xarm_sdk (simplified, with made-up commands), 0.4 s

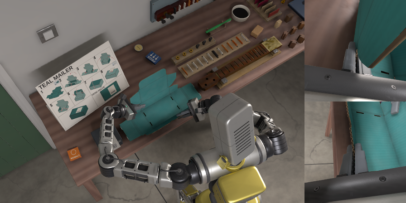R 384 70 52, 18 83 -53, 80 20 57, 3. L 500 233 63, 15 -89 -43, -96 -23 15, 2. Base. Camera -226 448 1638, 42 -15 -90, -33 -94 1
right.set_servo_cartesian([383.9, 70.1, 52.5, 132.9, -38.8, 137.9])
right.set_gripper_position(20)
left.set_servo_cartesian([499.9, 233.2, 62.8, 161.1, -62.7, -59.4])
left.set_gripper_position(19)
base.move(0.0, 0.0, 0.0)

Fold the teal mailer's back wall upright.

right.set_servo_cartesian([389.5, 72.6, 43.0, 141.0, -43.0, 132.3])
right.set_gripper_position(0)
left.set_servo_cartesian([494.9, 230.6, 44.8, 179.4, -64.1, -76.0])
left.set_gripper_position(0)
base.move(0.1, 0.0, 0.0)
